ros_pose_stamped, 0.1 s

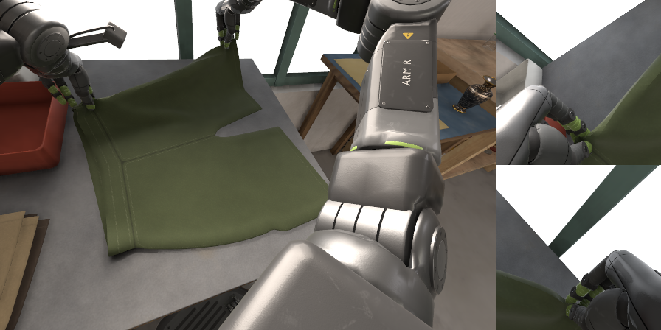R 628 -547 116, -1 0 -100, 98 -21 -1, 0, tips 15 39 124, 22 51 126, 3 50 125, -12 47 122, -28 49 109. L 639 -147 73, -1 0 -100, -96 28 1, 0, tips 16 -36 124, 22 -51 126, 9 -51 126, -13 -48 121, -27 -49 109. Base. Head -48 45. Camera 164 -64 422, 29 -53 -80, -73 -67 17
right_pose: {position: {x: 0.6282, y: -0.5469, z: 0.1165}, orientation: {x: -0.779, y: -0.627, z: 0.003, w: 0.006}}
right_gripper: {position: 0.0000}
right_thumb: {thumb_x: 0.0151, thumb_y: 0.0394, thumb_z: 0.1239}
right_index: {index_x: 0.0216, index_y: 0.0509, index_z: 0.1258}
right_middle: {middle_x: 0.0029, middle_y: 0.0500, middle_z: 0.1245}
right_ring: {ring_x: -0.0120, ring_y: 0.0468, ring_z: 0.1219}
right_little: {little_x: -0.0280, little_y: 0.0491, little_z: 0.1094}
left_pose: {position: {x: 0.6388, y: -0.1467, z: 0.0727}, orientation: {x: 0.601, y: -0.799, z: -0.002, w: 0.002}}
left_gripper: {position: 0.0000}
left_thumb: {thumb_x: 0.0160, thumb_y: -0.0364, thumb_z: 0.1236}
left_index: {index_x: 0.0219, index_y: -0.0512, index_z: 0.1259}
left_middle: {middle_x: 0.0086, middle_y: -0.0513, middle_z: 0.1256}
left_ring: {ring_x: -0.0129, ring_y: -0.0476, ring_z: 0.1213}
left_little: {little_x: -0.0273, little_y: -0.0492, little_z: 0.1093}
base: {forward: 0.0000, left: 0.0000, turn_left: 0.000}
head: {pan: -0.843, tilt: 0.785}

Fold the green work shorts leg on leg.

right_pose: {position: {x: 0.6269, y: -0.5458, z: 0.1196}, orientation: {x: -0.779, y: -0.627, z: 0.003, w: 0.005}}
right_thumb: {thumb_x: 0.0213, thumb_y: 0.0789, thumb_z: 0.1008}
right_index: {index_x: 0.0182, index_y: 0.0257, index_z: 0.1125}
right_middle: {middle_x: 0.0050, middle_y: 0.0396, middle_z: 0.1184}
right_ring: {ring_x: -0.0120, ring_y: 0.0467, ring_z: 0.1219}
right_little: {little_x: -0.0279, little_y: 0.0496, little_z: 0.1094}
left_pose: {position: {x: 0.6379, y: -0.1465, z: 0.0739}, orientation: {x: 0.601, y: -0.800, z: -0.002, w: 0.002}}
left_thumb: {thumb_x: 0.0209, thumb_y: -0.0744, thumb_z: 0.1023}
left_index: {index_x: 0.0181, index_y: -0.0265, index_z: 0.1129}
left_middle: {middle_x: 0.0050, middle_y: -0.0390, middle_z: 0.1184}
left_ring: {ring_x: -0.0128, ring_y: -0.0482, ring_z: 0.1212}
left_little: {little_x: -0.0272, little_y: -0.0492, little_z: 0.1093}
base: {forward: -0.0001, left: 0.0000, turn_left: 0.000}
